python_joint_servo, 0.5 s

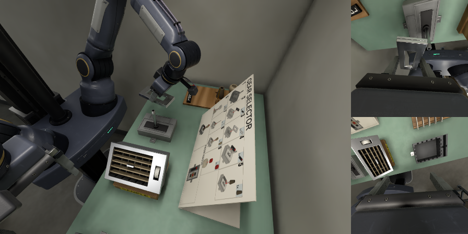R joints -14 4 -1 101 -20 80 17, 380 -219 284, 0 0 -100, 0 -100 0, 110. L joints -2 27 6 99 -18 91 13, 347 212 183, -53 6 -85, -12 -99 0, 57. Torso joints 540. Base. Camera 632 -181 592, -31 58 -75, 89 45 -2
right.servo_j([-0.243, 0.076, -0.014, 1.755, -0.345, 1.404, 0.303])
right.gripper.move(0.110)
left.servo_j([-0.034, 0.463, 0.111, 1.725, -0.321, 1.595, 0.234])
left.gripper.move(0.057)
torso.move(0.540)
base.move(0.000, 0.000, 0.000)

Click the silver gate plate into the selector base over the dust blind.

left.servo_j([-0.078, 0.517, 0.094, 1.678, -0.163, 1.539, 0.490])
left.gripper.move(0.047)
